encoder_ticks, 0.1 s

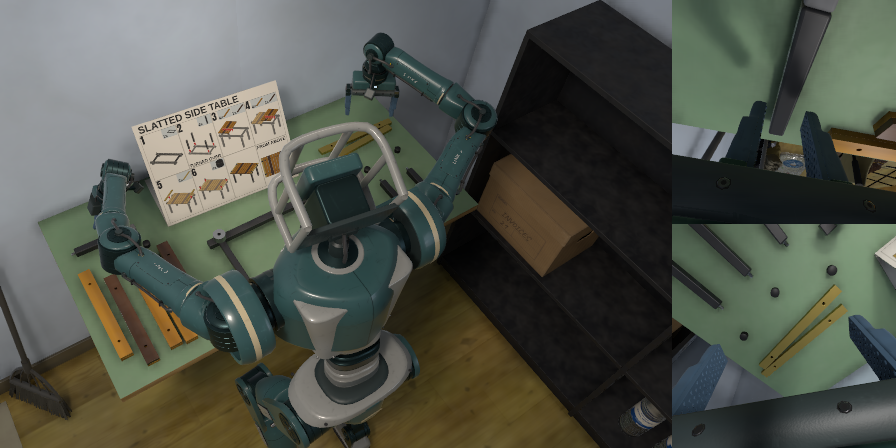R joints 119 65 -107 88 -79 100 -125, 461 -409 273, 0 -1 -100, 53 85 0, 110. L joints 84 25 -103 45 -106 84 -66, 617 346 54, 0 42 -91, -100 1 0, 33. Torso joints 361. Base. Camera -457 409 1416, 46 -37 -81, -55 -83 7
3405,2788,833,3053,1154,3191,622,110,3001,2329,872,2563,841,3007,1296,33,361,0,0,2048

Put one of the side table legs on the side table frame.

3405,2788,833,3053,1154,3191,622,110,2977,2326,870,2537,837,2980,1290,33,361,0,0,2048
